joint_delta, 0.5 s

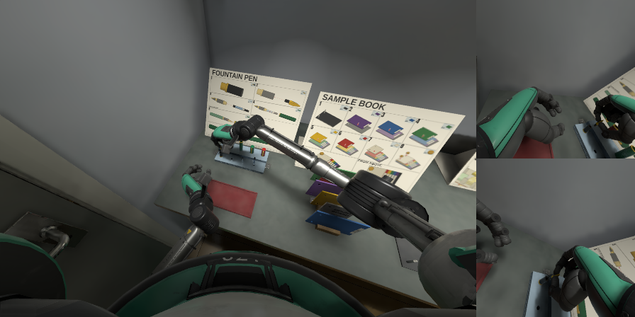R joints 48 16 -61 79 48 -47 -5, 530 80 70, 10 11 -99, 57 81 15, 0, tips 17 37 106, 19 54 108, 7 45 64, -10 43 57, -22 42 52. L joints -18 14 -32 118 -62 -63 145, 416 136 74, 83 -26 -49, -29 -96 0, 20, tips 15 -30 124, 24 -64 126, 6 -65 125, -10 -40 66, -21 -39 60. Torso joints 324. Base. Head 1 50. Camera 98 1 572, 60 1 -80, 2 -100 0

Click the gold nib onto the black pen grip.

R534472495405679496264500t501503498i501496498m500500500r500500500l500500500 L500500500500500500500501t500501500i500500500m500500500r500500500l500500500 B500500500 E500500
